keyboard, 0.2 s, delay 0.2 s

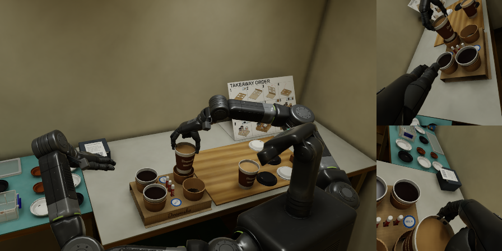R 43 736 1056, 0 100 0, -96 0 27, 75, tips 15 2 124, 25 93 125, 6 92 126, -10 43 56, -22 42 50. L -259 713 799, 0 100 0, -53 0 -85, 30, tips 56 -104 75, 26 -143 96, 4 -153 102, -18 -145 97, -40 -123 85. Base. Camera 933, 4 51 86, 100 -7 0

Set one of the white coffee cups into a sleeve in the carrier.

R> f24 x15 L> x1
